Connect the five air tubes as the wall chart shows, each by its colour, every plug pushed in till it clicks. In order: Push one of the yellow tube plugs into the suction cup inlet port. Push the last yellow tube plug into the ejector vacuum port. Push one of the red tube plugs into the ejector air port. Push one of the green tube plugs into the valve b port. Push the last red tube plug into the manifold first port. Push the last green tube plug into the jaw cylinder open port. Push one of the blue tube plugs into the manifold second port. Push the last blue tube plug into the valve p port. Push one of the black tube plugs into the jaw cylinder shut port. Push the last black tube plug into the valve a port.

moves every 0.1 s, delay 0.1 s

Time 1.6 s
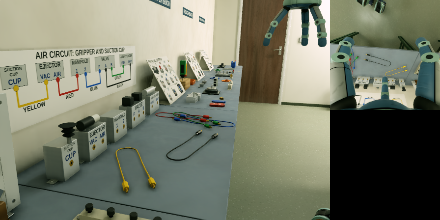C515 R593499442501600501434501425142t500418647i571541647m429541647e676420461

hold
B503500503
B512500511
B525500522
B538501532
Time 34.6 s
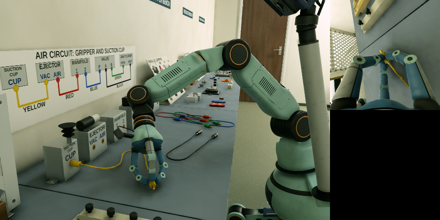C515 R491582400517565426485576564006t500492641i512503643m488503643e555510477

R497464506502496507500t500512493m528490481
R496474506504491513500m528490480
R496485507506486519500
R495493507508482523500
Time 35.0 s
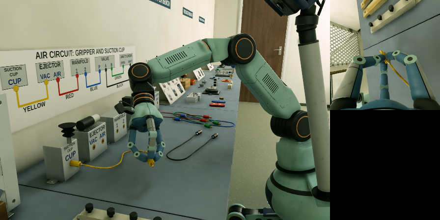C515 R490569404513573432463567564006t500492641i512504643m488504643e561505478

R494497508510479525500
R493499509511477526500m529490480
R493499509511476526500i471490479
R493499509512475525500
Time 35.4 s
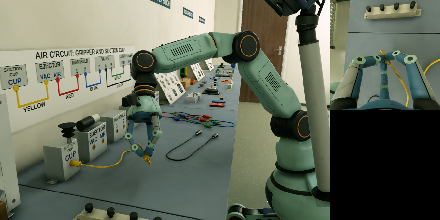C515 R487569407505584445426540555006t500492641i512504643m488504643e562504477

R494500509514474523500i471491479m529491479
R494500508514474522500
R493499509514473521500t500511494
R494499509515473520500
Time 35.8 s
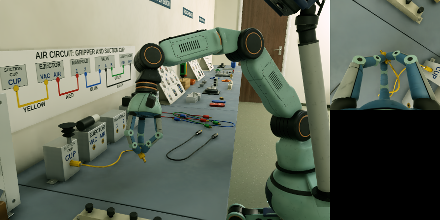C515 R484569412492592462403501523006t500493641i512504643m488504643e565502475

R494500509516473518500t500510494
R494501509517472517500
R493500509518472516500m530491478
R493500509519471515500
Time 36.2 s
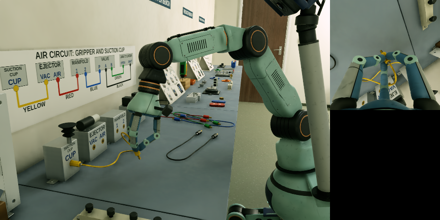C515 R480569417479596479406474477006t500493642i512504643m488504643e568500474

R494500509519471514500i470490478
R494500509520471513500
R494500509521472512500t500509495
R494501509522472510500
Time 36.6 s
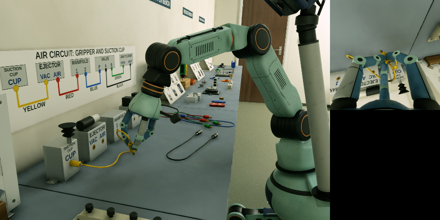C515 R477569421465594495433471431006t500493642i512504643m488504643e570499473

R494501509523472509500
R493500509523472508500i470491478m531491477
R493501509524471507500
R493501510525472506500
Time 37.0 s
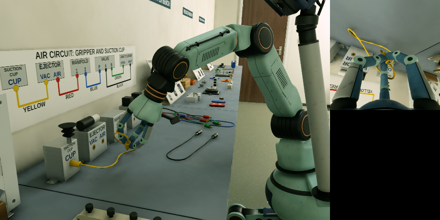C515 R474569426452588508473494404006t500493642i512504643m488504643e571498472

R494501510526472506500t500508495
R494500510526472505500i469491477
R494500510527473504500
R493501510527474503500
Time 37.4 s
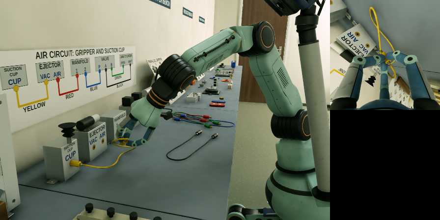C515 R470569430440578518514532406006t500492642i512504643m488504643e573497472

R493501509528473503500t500508496
R494501510529474502500m531491476
R494501510528476502500
R491504510527478501500m532491476
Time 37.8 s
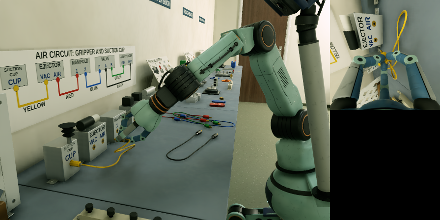C515 R467569435430567523545567441006t500492642i512504643m488504643e574497473

R489507510524481501500t500507496
R486513509518486501500
R483519509512491500500
R481521507506495500500
